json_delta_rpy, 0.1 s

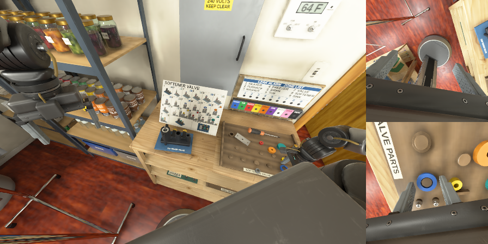R 176 -634 872, 0 0 -100, 88 -48 0, 48. L 435 196 1244, -10 11 -99, 25 -96 -13, 110. Head -20 48. Camera 125 -28 1522, 63 -23 -74, -34 -94 0

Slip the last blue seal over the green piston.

{}
